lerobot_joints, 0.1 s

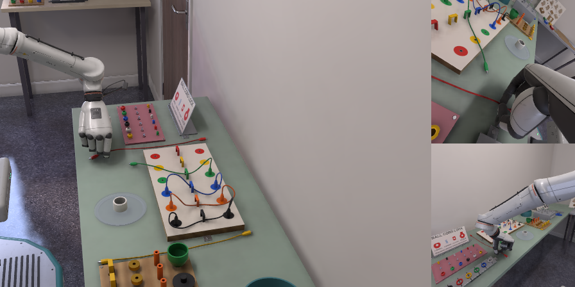R joints -15 9 113 -58 85 97, 526 8 11, 0 8 -100, -4 -100 -8, 0, tips 25 55 155, 26 74 157, 10 64 89, -14 61 79, -31 59 72. Torso joints 333. Base. Camera 448 -1514 1002, 26 81 -53, 96 -28 4
{"j1.pos": -15.2, "j2.pos": 9.3, "j3.pos": 112.7, "j4.pos": -57.5, "j5.pos": 85.5, "j6.pos": 97.0, "grip.pos": 0, "thumb_x.pos": 24.8, "thumb_y.pos": 55.5, "thumb_z.pos": 154.9, "index_x.pos": 26.4, "index_y.pos": 74.0, "index_z.pos": 157.3, "middle_x.pos": 9.6, "middle_y.pos": 64.2, "middle_z.pos": 88.5, "ring_x.pos": -14.2, "ring_y.pos": 61.0, "ring_z.pos": 79.2, "little_x.pos": -31.1, "little_y.pos": 59.2, "little_z.pos": 71.8, "t1.pos": 333.1, "forward.pos": 0.0, "left.pos": 0.0, "turn_left.pos": 0.0}

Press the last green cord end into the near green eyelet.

{"j1.pos": -15.3, "j2.pos": 9.9, "j3.pos": 112.8, "j4.pos": -56.6, "j5.pos": 84.8, "j6.pos": 97.6, "grip.pos": 0, "thumb_x.pos": 25.5, "thumb_y.pos": 65.2, "thumb_z.pos": 150.2, "index_x.pos": 28.3, "index_y.pos": 63.9, "index_z.pos": 151.6, "middle_x.pos": 9.5, "middle_y.pos": 64.3, "middle_z.pos": 88.4, "ring_x.pos": -14.4, "ring_y.pos": 61.1, "ring_z.pos": 79.0, "little_x.pos": -30.4, "little_y.pos": 58.9, "little_z.pos": 72.3, "t1.pos": 333.1, "forward.pos": 0.1, "left.pos": 0.0, "turn_left.pos": 0.0}
